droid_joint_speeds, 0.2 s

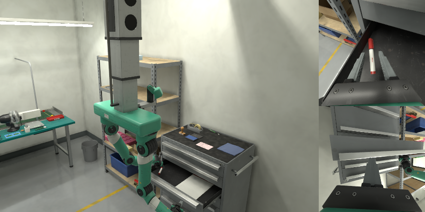R joints 81 -10 80 -112 100 73, 238 -279 273, 85 43 -28, -41 90 13, 0. L joints -18 17 64 141 56 63, 479 177 237, 60 35 -72, 50 -87 -1, 42. Torso joints 237. Base. Camera -786 -1131 1390, 66 69 -30, 73 -69 1

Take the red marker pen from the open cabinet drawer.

[-0.12, 0.06, -0.17, -0.04, -0.14, -0.03, 1.00, 0.00, 0.03, -0.07, -0.03, -0.01, 0.08, 0.48, 0.000, 0.000, 0.000, 0.00]
